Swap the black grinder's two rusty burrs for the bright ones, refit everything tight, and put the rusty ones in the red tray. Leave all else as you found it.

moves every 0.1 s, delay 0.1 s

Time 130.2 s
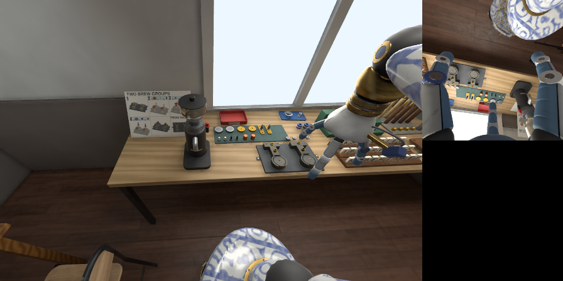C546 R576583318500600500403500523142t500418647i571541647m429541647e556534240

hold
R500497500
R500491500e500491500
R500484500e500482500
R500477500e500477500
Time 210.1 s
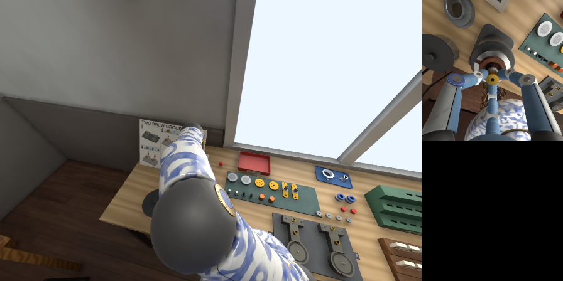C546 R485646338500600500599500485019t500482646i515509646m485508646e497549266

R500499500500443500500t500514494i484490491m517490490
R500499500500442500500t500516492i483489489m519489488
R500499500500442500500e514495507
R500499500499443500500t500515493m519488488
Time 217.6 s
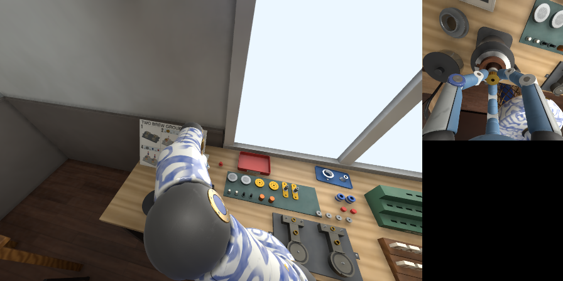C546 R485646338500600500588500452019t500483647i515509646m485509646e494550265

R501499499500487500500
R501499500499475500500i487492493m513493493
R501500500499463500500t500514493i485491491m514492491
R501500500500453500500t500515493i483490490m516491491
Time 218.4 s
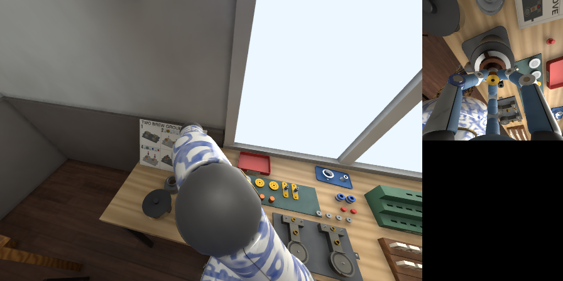C546 R485646338500600500585500553018t500483647i515509646m485509646e503545269

R501499500500442500500
R501499500500442500500e511496506
R501499500499442499500
R500499500499442499500
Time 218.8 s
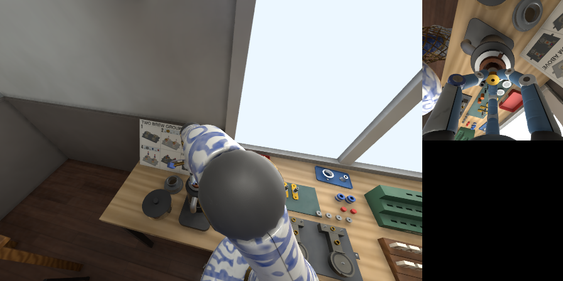C546 R485646338500600500516500599018t500484646i515509646m485509646e509543272

R500499500500442500500
R501499500500443500500
R500499500499443500500
R500499500499442500500e507499505
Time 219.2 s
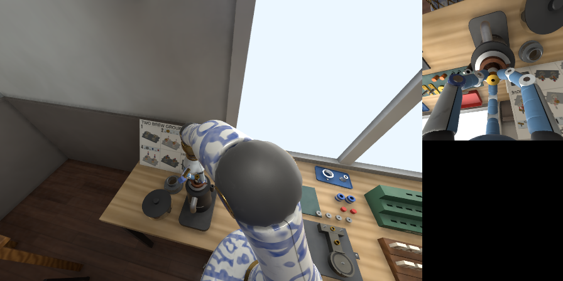C546 R485646338500600500436500577018t500484646i515509646m485509646e514542274

R500499500500442500500
R500499500500442500500
R500499500500442500500
R500499500500442500500
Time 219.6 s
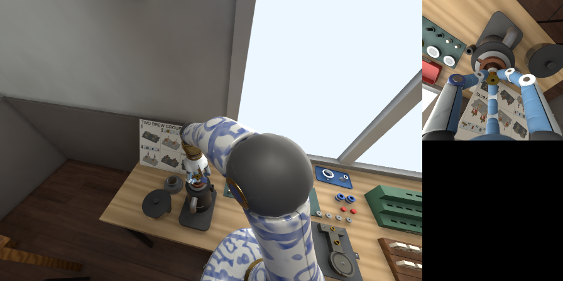C546 R485646338500600500400500502018t500484646i515509646m485509646e517541276

R500499500500442499500
R500499500500442499500e504500503
R500499500499442500500
R500499499499446500500t500515493i483488489m517489490
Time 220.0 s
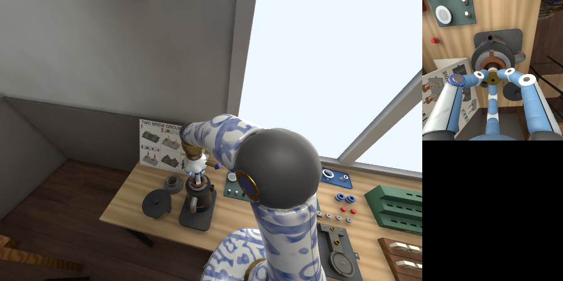C546 R485646338500600500433500426018t500484646i515509646m485509646e521541278

R501500500500453500500
R501500499500463500500
R501499500500473500500
R500499500500483500500
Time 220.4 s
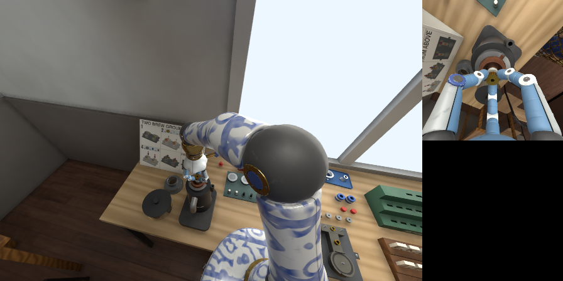C546 R485646338500600500491500400018t500483647i515509646m485508646e523540280

hold
Rt500513494i486490492m515492492
Rt500511495i489491494m512493494
hold
R501500500t500506498i494496497m506496497
Rt500501500i499500500m500499500
R501500500500502500500t500499500i501500500m499500500
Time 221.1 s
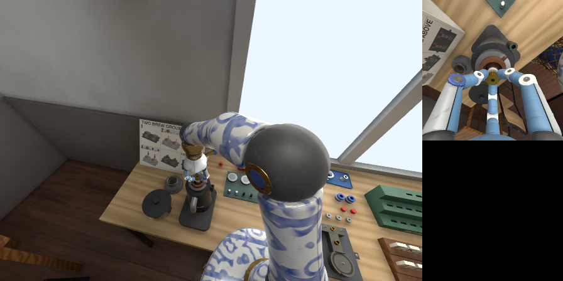C546 R485646338500600500501500400019t500483647i515509646m485509646e524540280

R500500500500504500500t500499500i501501500m499501500
R500500500500508500500t500498499i502501499m499501499
R500500500500515500500t500497499i502501499m498501499
R500500499500525500500t500494500i505503500m495503500
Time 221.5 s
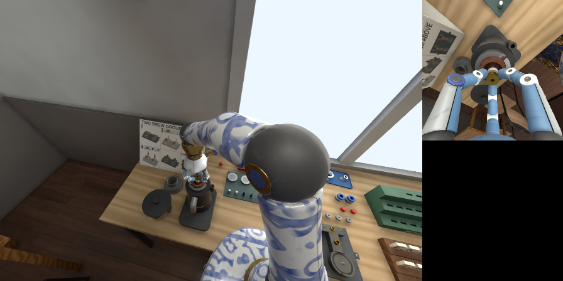C546 R485646339500600500494500400023t500481647i517510646m483510646e523540280

R500500499500537500500t500495500e493500496
R500499500500547500500m497501501
R500499500500553500500
R501500500501556500500
